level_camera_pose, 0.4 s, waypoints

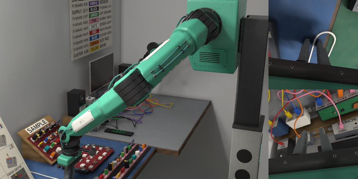R 34 608 2282, -40 87 29, -58 0 -81, 27. L -250 790 1377, -8 100 4, -38 0 -92, 17. Base. Camera 803, 0 29 96, 100 -1 0
R509652820460587529442500419027 L437698594492600504462500408017 B500500500

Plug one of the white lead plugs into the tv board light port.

R509652821 L437697594492600504462500408000
